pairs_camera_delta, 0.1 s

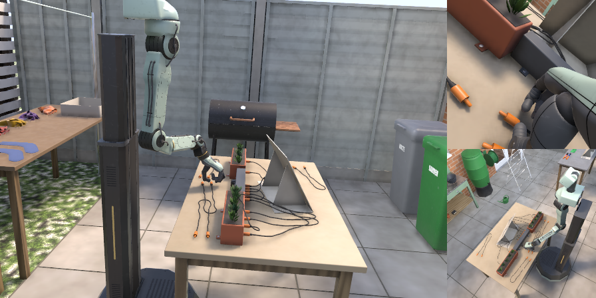R -61 187 2045, -14 94 30, 99 10 13, 11, tips 22 35 129, 23 78 130, 8 52 90, -13 49 79. Base. Camera 803, 5 -95 -30

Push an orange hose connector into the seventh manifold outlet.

position x=+0 y=+9 z=+7 rotation rx=+0.1 ry=-0.3 rz=-0.1 grip=-1 thumb thumb_x=+0 thumb_y=+0 thumb_z=+0 index index_x=-1 index_y=+0 index_z=+0 middle middle_x=+0 middle_y=+1 middle_z=+0 ring ring_x=+0 ring_y=+0 ring_z=+0 | base forward=+0 left=+0 turn_left=+0.0
